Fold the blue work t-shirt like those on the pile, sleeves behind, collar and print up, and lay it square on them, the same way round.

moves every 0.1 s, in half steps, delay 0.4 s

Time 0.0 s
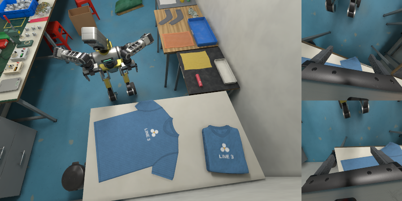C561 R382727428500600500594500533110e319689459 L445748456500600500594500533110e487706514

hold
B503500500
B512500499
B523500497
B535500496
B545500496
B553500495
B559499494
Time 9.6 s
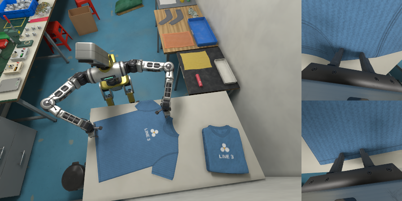C561 R372801335500600500528500404049e313716363 L521801378500600500472500596050e528721445

hold
hold
R500504500
L500506500
R500504500
R500506500 L500504500
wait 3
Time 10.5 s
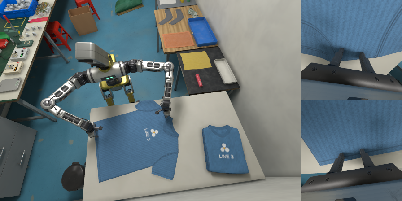C561 R372802335500600500528500404049e313716363 L521802378500600500472500596050e528721445

R500506500500500500490 L500506500500500500490
R500506500500500500490 L500506500500500500490
R500504500500500500490 L500504503500500500490
R500506500502500501490 L500504503500500500490
R500506500500500500490 L500506500502500501490
R498504499500500500490 L500506500503500500490
R498506499500500500490 L502506501501500498490
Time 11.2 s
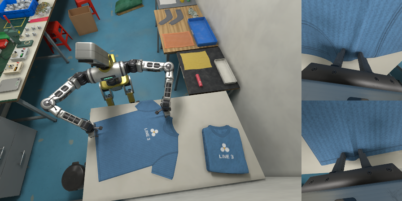C561 R372802335500600500528500404039e313716363 L521802378500600499472501596040e528721445

R500506500502500501490 L500506503500500500490
R499504502502500501490 L500506503502500501493
R500504500500500500494 L502506501502500501495
R500506500500500500495
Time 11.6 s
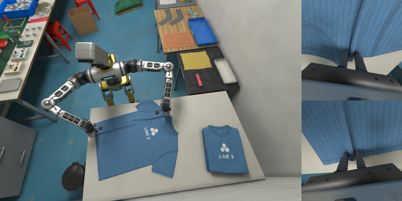C561 R372802335500600500528500404019e313716363 L521802377500600500472500596014e528721445

hold
L502508501
hold
R500508500500500500490
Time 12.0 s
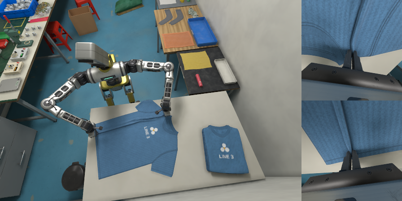C561 R372802335500600500528500404004e313716363 L521802378500600499472500596005e528721445

hold
hold
R499506502
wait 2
L502506501
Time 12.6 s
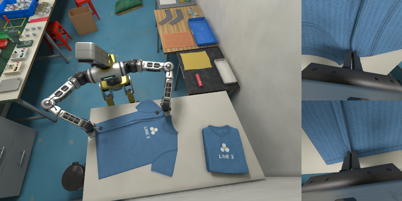C561 R372802335500600499528499404003e313716363 L521802378500600499472501596005e528721445

hold
hold
L502508501
R500508500
hold
hold
hold
R499506502
hold
hold
hold
L502506501
hold
R500508500 L502508501
hold
hold
R499506502
hold
hold
R500508500
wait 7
R499506502
hold
hold
R500508500
L502506501
hold
L502508501
hold
hold
hold
hold
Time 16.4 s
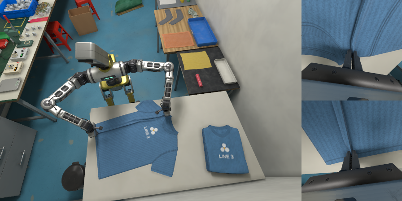C561 R372802335500600499528499404003e313717363 L521802378500600499472501596005e528722445

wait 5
R498496499 L501498498
R498486496500500500500 L503486497498500499500
R501470490497500497500 L504468493497500497500
R502456489494500498500 L505454491497500497500
R502446486494500498500 L506448490494500498500
R502444483496500499500 L508446485494500498500
R504442480493500499500 L507444483494500498500
R504444477493500499500 L507444480494500498500
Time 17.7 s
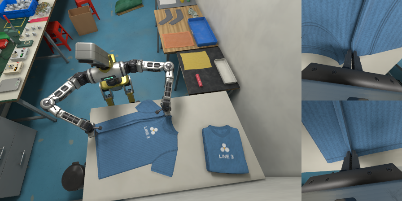C561 R372799334501600499528499404003e312715364 L522798377501600498472502596005e529721446

R505446476491500498500 L508444475491500498500
R507446474490500496500e503476505 L508446473490500496500
R509446471490500496500 L509446471490498496500
R509446468489500498500 L511446470490498496500
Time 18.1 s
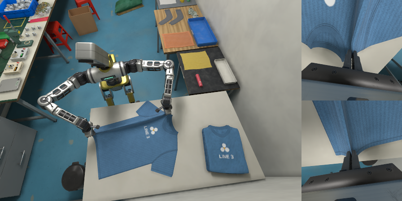C561 R373787330502600494528494404003e310711366 L523787374502600494473506596005e529718448

R511448467490500499500 L509448468490500496500e495480488
R509448465490500496500 L509450465490500496500e493478486
R510450464490500496500 L510450464490500496500e493480483
R510452464490500496500 L512452462490500496500
